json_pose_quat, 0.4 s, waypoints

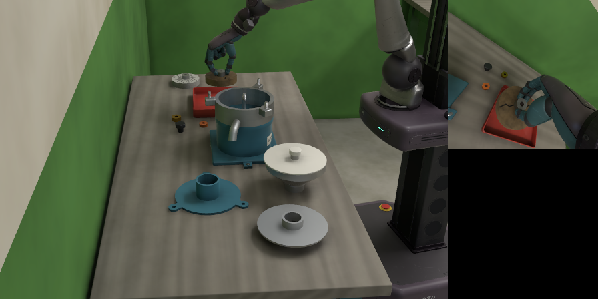R 579 -189 147, -1 1 -100, 95 -30 -1, 19, tips 15 30 124, 24 63 125, 7 64 125, -10 43 56, -22 42 51. Base. Camera 996 1455 784, -22 -85 -48, -97 25 0
{"arm": {"position": [0.579, -0.189, 0.147], "rotation": [0.004, -0.806, -0.592, 0.000], "gripper": 0.019, "thumb": [0.015, 0.030, 0.124], "index": [0.024, 0.063, 0.125], "middle": [0.007, 0.064, 0.125], "ring": [-0.010, 0.043, 0.056], "little": [-0.022, 0.042, 0.051]}, "base": [0.000, 0.000, 0.000]}

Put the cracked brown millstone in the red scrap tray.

{"arm": {"position": [0.578, -0.247, 0.086], "rotation": [0.002, -0.833, -0.554, 0.002], "gripper": 0.003, "thumb": [0.018, 0.062, 0.110], "index": [0.021, 0.048, 0.119], "middle": [0.006, 0.046, 0.117], "little": [-0.021, 0.042, 0.051]}}
